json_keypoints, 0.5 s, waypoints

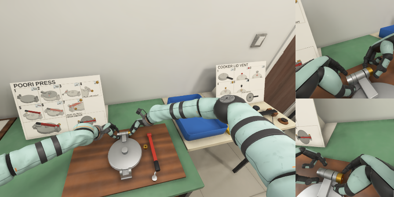R 547 -36 44, -34 74 -58, 84 -3 -54, 19, tips 13 18 105, 13 61 105, 5 37 62. L 550 31 46, -10 -59 -81, -100 4 9, 18, tips 13 -18 104, 13 -61 105, 5 -37 62. Base. Head -13 33. Camera 132 -20 609, 75 -19 -63, -23 -97 2
{"right": {"points": [587.8, -125.4, 113.3, 531.0, -35.5, 54.3, 563.6, -36.8, 33.6], "thumb": [12.5, 17.7, 104.6], "index": [12.7, 61.2, 104.9], "middle": [5.0, 36.6, 61.8]}, "left": {"points": [561.9, 101.1, 142.4, 531.5, 31.6, 47.5, 569.4, 30.2, 44.0], "thumb": [13.3, -18.0, 104.3], "index": [13.3, -60.6, 105.2], "middle": [4.9, -36.7, 61.8]}, "base": [0.0, 0.0, 0.000], "head": [-0.232, 0.583]}

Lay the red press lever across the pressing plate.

{"right": {"points": [589.0, -126.8, 185.7, 532.4, -37.0, 126.6, 564.6, -38.3, 106.1], "thumb": [12.4, 17.3, 104.2], "index": [12.5, 60.9, 104.8], "middle": [5.0, 36.6, 61.9]}, "left": {"points": [562.0, 101.9, 178.2, 531.8, 32.4, 83.3, 569.3, 31.1, 79.8], "thumb": [13.6, -18.0, 104.3], "index": [13.2, -59.7, 105.2], "middle": [4.7, -36.9, 61.9]}}
